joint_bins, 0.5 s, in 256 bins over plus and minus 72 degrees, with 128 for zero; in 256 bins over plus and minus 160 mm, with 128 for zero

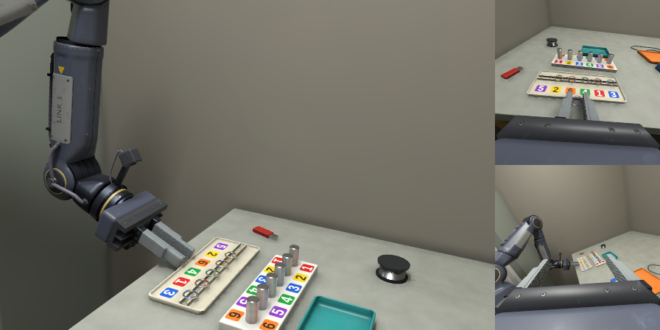R joints 18 17 6 124 78 67 50, 411 -75 308, 28 96 -7, 93 -29 -24, 110. L joints 33 51 -24 120 130 72 0, 454 388 17, 91 -9 -41, -10 -100 0, 19. Torso joints 519. Camera 717 -185 341, -27 92 -27, 95 29 6

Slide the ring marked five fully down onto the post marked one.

128 128 128 128 128 128 128 255 116 112 127 139 144 113 136 0 128
